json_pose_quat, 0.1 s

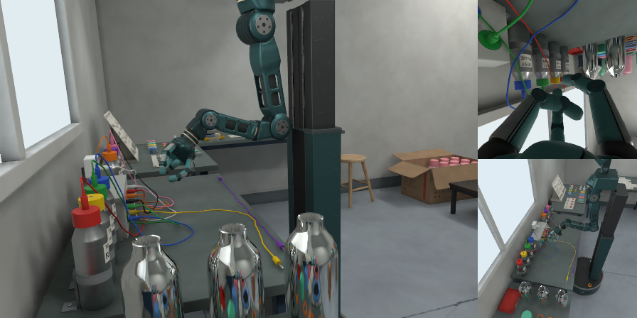R 424 157 186, 51 72 -47, -53 69 49, 27, tips 0 29 107, 16 9 153, -15 9 153. Base. Camera 497 1277 447, -25 -95 -20, -96 26 -5
{"arm": {"position": [0.424, 0.157, 0.186], "rotation": [0.368, -0.160, 0.843, 0.359], "gripper": 0.027, "thumb": [0.000, 0.029, 0.107], "index": [0.016, 0.009, 0.153], "middle": [-0.015, 0.009, 0.153]}, "base": [0.000, 0.000, 0.000]}

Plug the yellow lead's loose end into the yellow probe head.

{"arm": {"position": [0.415, 0.186, 0.186], "rotation": [0.329, -0.030, 0.826, 0.456], "index": [0.015, 0.009, 0.153]}}
